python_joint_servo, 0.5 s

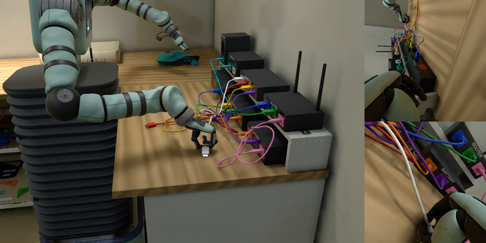R joints 2 51 -12 104 33 -66 62, 448 -427 3, 8 -11 -99, 96 -26 10, 0, tips 14 33 90, 16 41 91, 5 38 53. L joints 39 84 -55 100 131 -27 -97, 509 346 118, 61 6 -79, -9 100 0, 8, tips 14 -25 90, 15 -54 92, 6 -37 62. Torso joints 266. Base. Camera 258 -1318 531, 12 90 -43, 99 -14 -2
right.servo_j([0.043, 0.883, -0.211, 1.823, 0.580, -1.146, 1.088])
right.gripper.move(0.000)
right.move_thumb(0.014, 0.033, 0.090)
right.move_index(0.016, 0.041, 0.091)
right.move_middle(0.005, 0.038, 0.053)
left.servo_j([0.685, 1.467, -0.964, 1.745, 2.284, -0.469, -1.687])
left.gripper.move(0.008)
left.move_thumb(0.014, -0.025, 0.090)
left.move_index(0.015, -0.054, 0.092)
left.move_middle(0.006, -0.037, 0.062)
torso.move(0.266)
base.move(0.000, 0.000, 0.000)

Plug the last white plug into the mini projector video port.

right.servo_j([0.044, 0.881, -0.212, 1.818, 0.574, -1.140, 1.086])
right.move_thumb(0.016, 0.045, 0.083)
right.move_index(0.019, 0.032, 0.084)
left.gripper.move(0.007)
